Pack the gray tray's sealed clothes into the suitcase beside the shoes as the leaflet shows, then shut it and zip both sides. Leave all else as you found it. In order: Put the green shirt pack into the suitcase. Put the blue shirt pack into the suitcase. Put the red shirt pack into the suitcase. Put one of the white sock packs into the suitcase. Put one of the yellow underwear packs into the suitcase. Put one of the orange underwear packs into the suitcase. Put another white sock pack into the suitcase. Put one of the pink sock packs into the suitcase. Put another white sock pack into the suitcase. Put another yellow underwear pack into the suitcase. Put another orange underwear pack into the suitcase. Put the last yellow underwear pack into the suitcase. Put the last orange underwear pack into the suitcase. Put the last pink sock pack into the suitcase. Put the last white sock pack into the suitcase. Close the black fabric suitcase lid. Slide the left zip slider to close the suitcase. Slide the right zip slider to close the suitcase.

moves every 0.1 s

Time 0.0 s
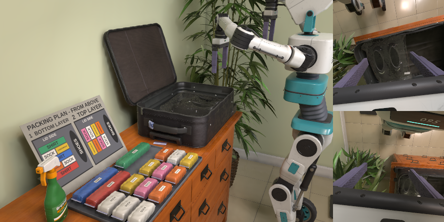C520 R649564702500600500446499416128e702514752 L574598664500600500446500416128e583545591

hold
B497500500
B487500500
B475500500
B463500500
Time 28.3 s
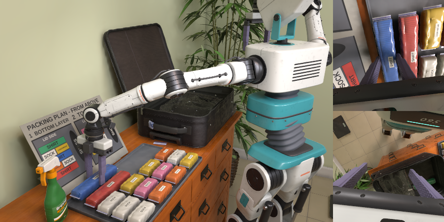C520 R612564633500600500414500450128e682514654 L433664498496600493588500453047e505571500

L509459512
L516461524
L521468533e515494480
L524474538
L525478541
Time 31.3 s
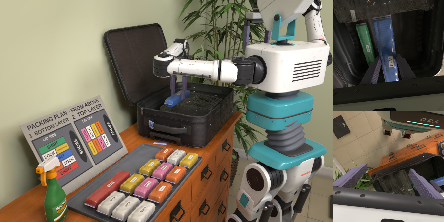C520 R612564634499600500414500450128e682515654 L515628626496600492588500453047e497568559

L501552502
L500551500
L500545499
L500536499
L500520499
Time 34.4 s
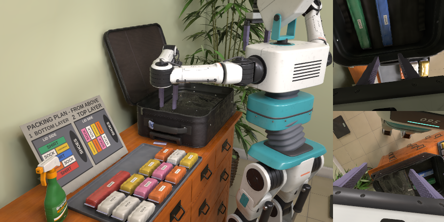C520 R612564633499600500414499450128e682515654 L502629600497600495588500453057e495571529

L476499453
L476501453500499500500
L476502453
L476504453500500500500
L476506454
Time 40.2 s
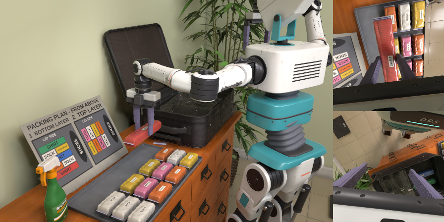C520 R612564633500600500414500450128e682515654 L479630533499600499588500453047e528567476

L530479541
L530481541
L530482541
L531484541
L532488542
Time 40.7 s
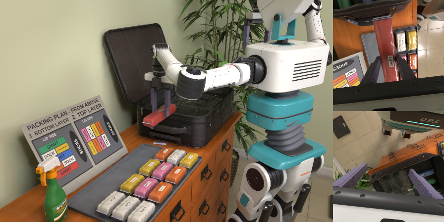C520 R612564633500600500414500450128e682515654 L495620555499600499588500453047e517567485

L532492543
L532496543
L532499543
L532499543
L532499543
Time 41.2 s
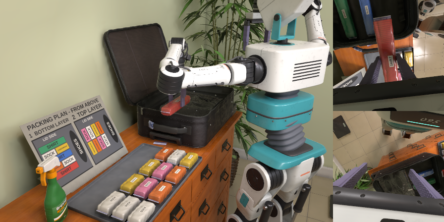C520 R612564633500600500414500450128e682515654 L513617579500600499588500453047e501569508

Re499500500 L532500543e481501553
L532500543
L531499543
L532501542
L531507541
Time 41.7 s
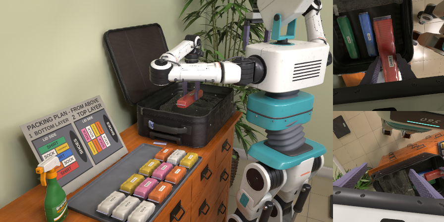C520 R612564633500600500414500450128e682515654 L531618602500600499588500453047e494570540

L528516537
L518531524
L507545510
L501552502
L499552500e500517492
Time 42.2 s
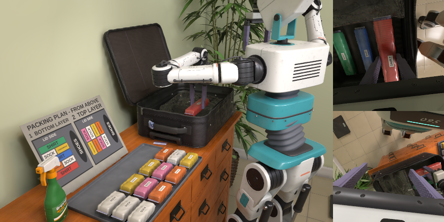C520 R612564633499600500414500450128e682515654 L540637613500600499588500453047e496578553

L499546500
L499536499
L500520499
L499506499
hold
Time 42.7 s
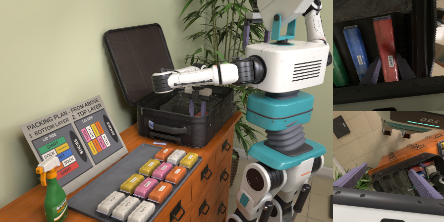C520 R612564633499600500414499450128e682515654 L539653613500600500588500453047e497584552

hold
L500509500
L500519500
L500523500
L500522500
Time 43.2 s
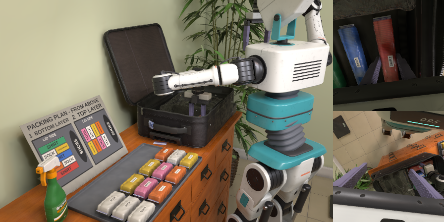C520 R612564633499600500414499450128e682515654 L539659613500600499588500453047e497586552

L500517500
L500511500501500500510
L500506500
hold
hold
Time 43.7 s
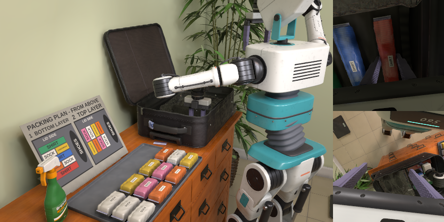C520 R612564633499600500414499450128e682515654 L539665613500600500588500453047e498589551

hold
hold
L500496500
L500480500500498500500
L500463500500497500504
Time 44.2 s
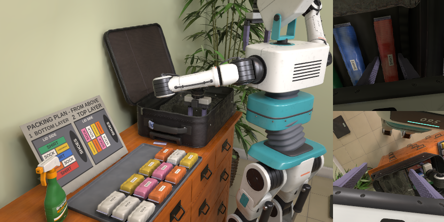C520 R612564633499600500414499450128e682515654 L539663613500600500589500453057e497587551

L499452497500493500500
L497448491499489500509
L493451482499487500500
L490456473499487500513
L486466462499487500500
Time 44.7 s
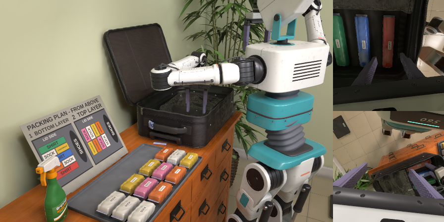C520 R612564634499600500414499450128e682515654 L537637608500600501595500470071e495577544

L483476455499487500504
L482485451500487500500
L481492449499487500504
L481497448499487499500
L481500448499487499504
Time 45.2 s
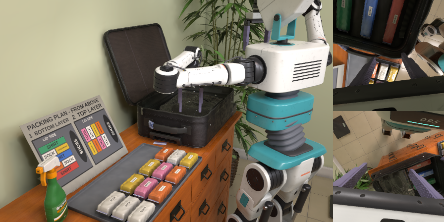C520 R612564633499600500414499450128e682515654 L526627580500600501600500496078e501570509

L481501447499487500500
L481502448499487500504e546492439
L481505448499487500500
L481507449499487500504
L481509449499487500500
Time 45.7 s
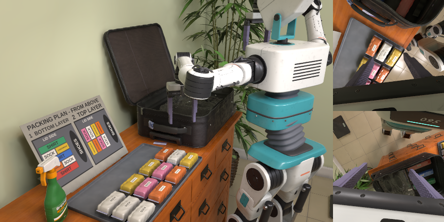C520 R612564633499600500414499450128e682515654 L516629551501600501598499521090e527565477

L481511449499488501505e552497471
L481512450499488501500e547500478
L481512450500487500504e542498485
L481513450500487500500e535499490
L481513450499487501504e529500493
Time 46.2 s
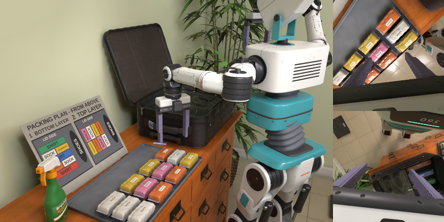C520 R612564633499600500414499450128e682515654 L505636523501600501590499544099e552564465

L481513450499487501500e522501496
L481514450499487500504e516503497
L481513451499487500500e513503497
L481513451499487501504e507503499
L481513450499487501500e505504499
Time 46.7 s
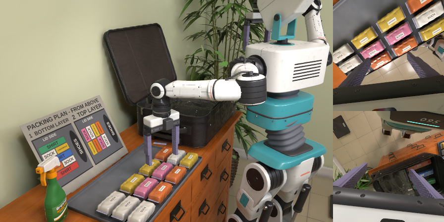C520 R612564633499600500414499450128e682515654 L495643496501600500576499565111e561566463

L481513450499487501504e499505500
L481513451500488501500e496508500
L481514451500488500505e492507501
L481514450499487500500e486508502
L480513452499487501500e484509502
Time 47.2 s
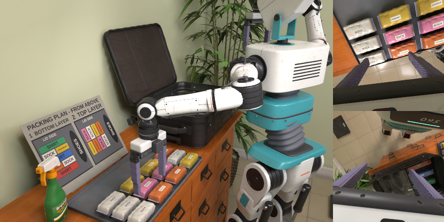C520 R612564633499600500414499450128e682515654 L484651468501600501558499581120e557570463

L482511458499489501500e483509504
L486509466499491501500e485508504
L492505482e489504502
L496501495499499500503e496502501
Re500501498
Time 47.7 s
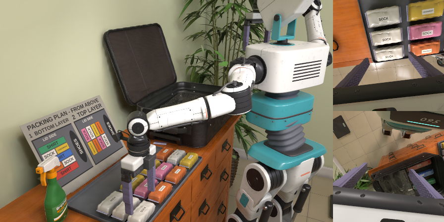C520 R612564633499600500414499450128e682515654 L479655453500600501547499588120e551573465

hold
hold
hold
L500500501
hold
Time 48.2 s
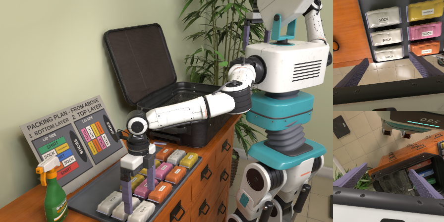C520 R612564633499600500414500450128e682515654 L478655454500600500547500588123e551573465

hold
L501511500
L501521500
L500524500
L500522500
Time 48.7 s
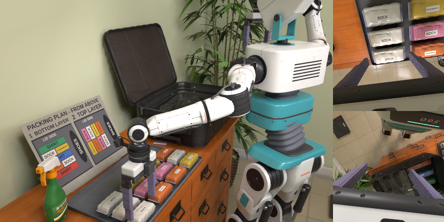C520 R612564633499600500414499450128e682515654 L479661454501600500547500588123e550576465

L500520501e500512502
L500517501
L501510500
hold
L500500500
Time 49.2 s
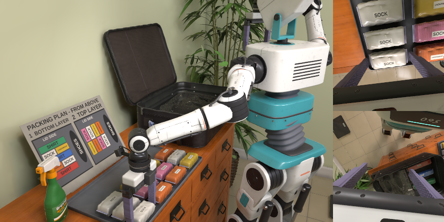C520 R612564633499600500414499450128e682514654 L479669454500600500547500588123e549580466

L500500499500500501460
L500500500500500500460
L500500500500500500460
hold
L500500500500500500460
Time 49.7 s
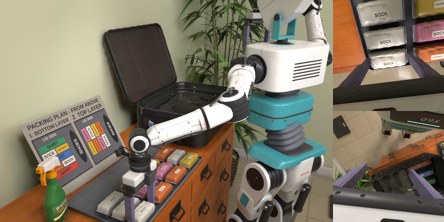C520 R612564633499600500414499450128e682514654 L479669454500600500547500588111e549580466

L500500500500500500490
L500497500500500500490
L500481500500500500490
L500464503
L502461517e510482496
L504467534e511484496
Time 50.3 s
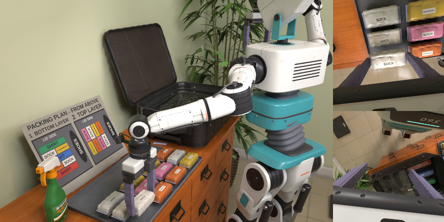C520 R612564633500600500414500450128e682515654 L479657457500600500547500588111e552573465

L505476545e508487498
L505483550e505491499
L506487552e501494500
L506487553e497492501
L506486554e493493502
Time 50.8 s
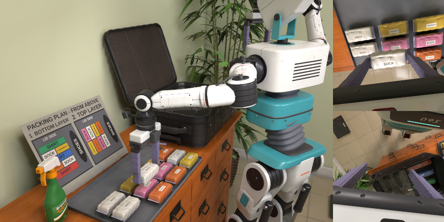C520 R612564633500600500414500450128e682514654 L482647484499600499547501588111e554567464

L506486553e489496503
L506487552e485499504
L505487553
L505487553
L506487552
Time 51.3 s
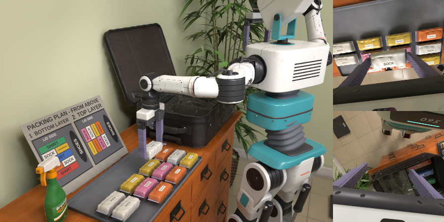C520 R612564633499600500414500450128e682514654 L485640510500600500547500588111e545565467

L506486552e473502511
L506486552e468505515
L506487552e466503518
L505487553e463502523
L506487552
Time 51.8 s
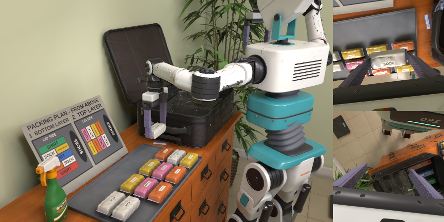C520 R612564633499600500414500450128e682514654 L489632541500600499547500588111e527566477

L505486553
L505489553
L505490553
L506492553
L506494554
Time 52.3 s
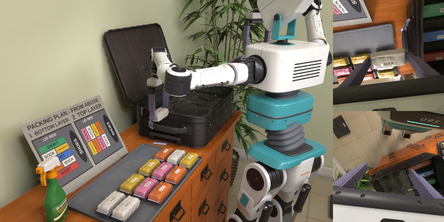C520 R612564633499600500414500450128e682514654 L492626571500600500547500588111e507569498

L506496554
L506498554
L506499554
Re499500500 L506500554e487502552
L505500554
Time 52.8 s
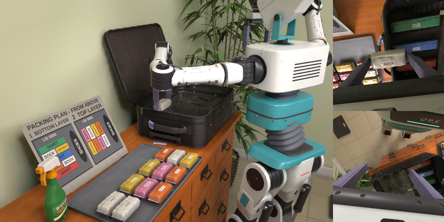C520 R612564633500600500414500450128e682514654 L496625600501600499547500588111e495572527

L505503552
L505514546
L504528537
L502542521
L500550507
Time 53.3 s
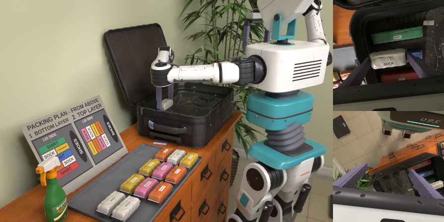C520 R612564634499600500414500450128e682514654 L499636623500600499547501588111e495576548

L499547499
L499538498
L499521499
L500507499
hold
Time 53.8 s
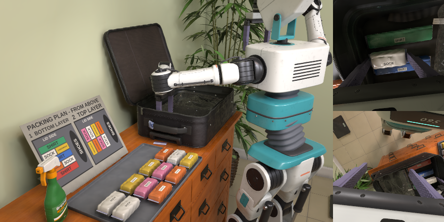C520 R612564633499600500414499450128e682514654 L499652623500600500547500588111e496582547

hold
L500509500
L500519500
L500524500
L500522500
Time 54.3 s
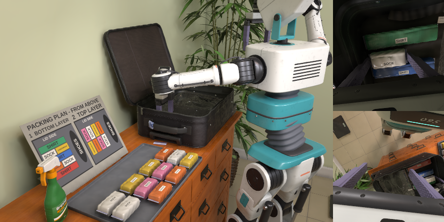C520 R612564633499600500414499450128e682514654 L498659622500600500547500588111e496584548

L500517500
L500512500500500500510
L500506500500500500507e500499502
hold
hold
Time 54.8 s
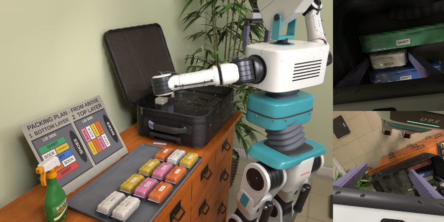C520 R612564633499600500414499450128e682514654 L498665622500600500547500588121e496585548

L501497500
L500481500
L500462500
L500450500
L500446499
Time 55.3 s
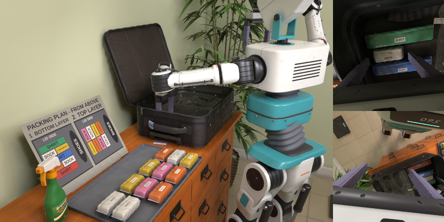C520 R612564633499600500414499450128e682514654 L499651622500600500547500588118e496581547

L501446495
L504451488
L509466471499500498500
L513483455498499496500
L515494447497500495500
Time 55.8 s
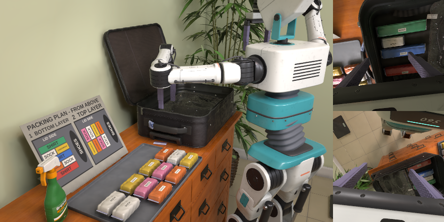C520 R612564634499600500414499450128e682514654 L502629610502600500546499589118e495574537

L516499445497500495500
L516501445497500495500
L516501445496500494503
L516501445496500494500
L517502445497500495500
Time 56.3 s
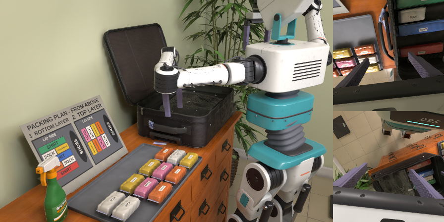C520 R612564633499600500414499450128e682514654 L510628580511599495546500589121e501571510

L517504446497500495500
L517509447497500494500e529494455
L516519451497500494500
L515529456497500495500
L515538462496500495500
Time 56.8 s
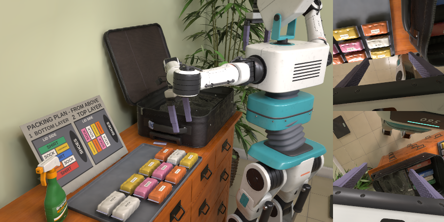C520 R612564633499600500414499450128e682514654 L519637553520598490546499589121e517566485

L514542469497500495500
L511540476498500496500
L508533482498500497500
L504518490e501501499
L501505497
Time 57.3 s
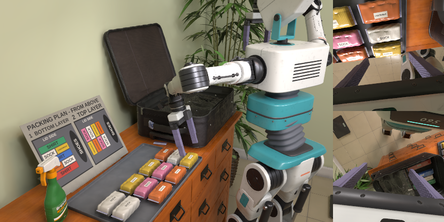C520 R612564633499600500414499450128e682515654 L524655541527595486547500589121e521563482

hold
hold
L501511500
L502521500
L501524500
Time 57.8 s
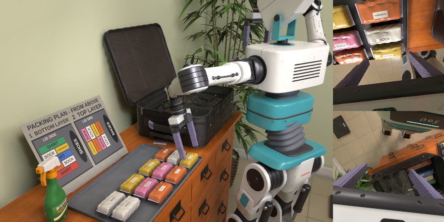C520 R612564633499600500414499450128e682515654 L525660541526595486546500589121e519563483

L500522501
L500520500
L500517500
L500510500
hold
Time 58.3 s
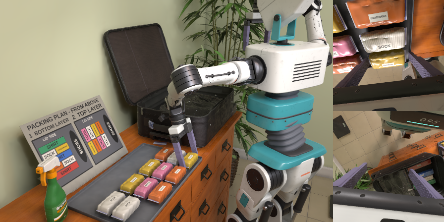C520 R612564633499600500414499450128e682515654 L525669541526595486547500589121e515565487

hold
L500499500500500500460
L500500500500500500460
L500500500500500500460
hold
L500500500500500500460
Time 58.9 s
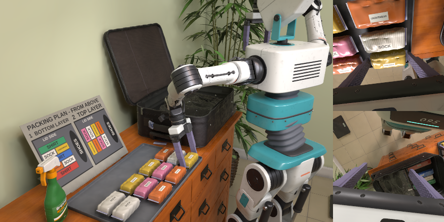C520 R612564633499600500414499450128e682515654 L525669541526595486547500589111e515565487

L500500500500500500490
L500497500500500500490
L500481500500500500490
L499464502e514495486
L498455506e513500487
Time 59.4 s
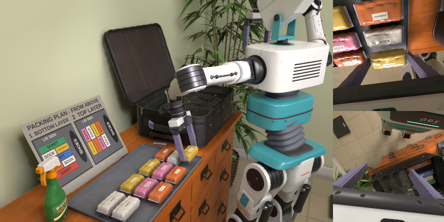C520 R612564633499600500414500450128e682515654 L524659541526596487546500589111e519563484

L496452511
L494451516
L493452521
L492456527
L491460532
